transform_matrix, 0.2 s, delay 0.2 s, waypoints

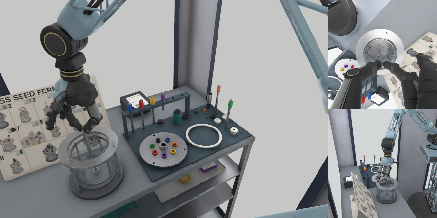R 577 453 243, 2 7 -100, 42 91 7, 2, tips 0 -14 176, 30 98 175, 0 12 178, -30 95 176. Camera 2 285 690, 81 -12 -58, -16 -99 -1
matrix: -0.909 0.415 0.024 0.577 0.416 0.907 0.068 0.453 0.007 0.071 -0.997 0.243; gripper: 0.002; thumb: 0.000 -0.014 0.176; index: 0.030 0.098 0.175; middle: 0.000 0.012 0.178; ring: -0.030 0.095 0.176

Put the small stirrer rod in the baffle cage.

matrix: -0.909 0.415 0.020 0.577 0.416 0.907 0.067 0.453 0.010 0.069 -0.998 0.236; gripper: 0.000; thumb: 0.000 -0.005 0.172; middle: 0.000 -0.002 0.172
